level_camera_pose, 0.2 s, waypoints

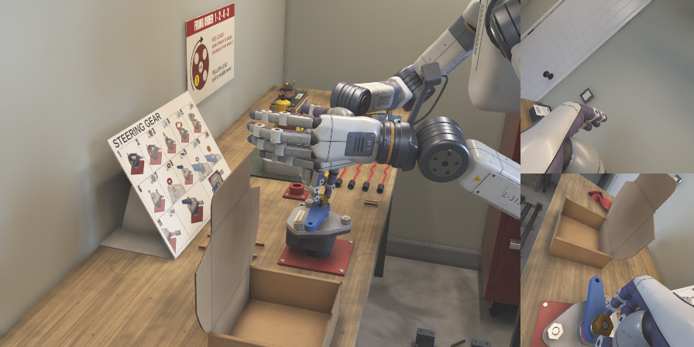R 149 577 1227, 1 100 0, -70 1 -72, 12, tips 14 27 124, 16 64 125, 7 44 67, -10 40 59, -21 40 54. L 41 267 839, -76 -3 65, 64 9 76, 96, tips 15 12 123, 21 -106 124, 4 -106 125, -13 -107 122, -28 -104 102. Base. Camera 725, 1 39 92, 100 -2 0
R537644557501600500430501428012t500500500i500500500m500500500r500500500l500500500 L510567460424497565564509576096t500500500i500500500m500500500r500500500l500500500 B500500500

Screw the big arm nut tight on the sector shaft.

R537644556501600500404501471000t504529489i505470487m500500497r500500499l500501498
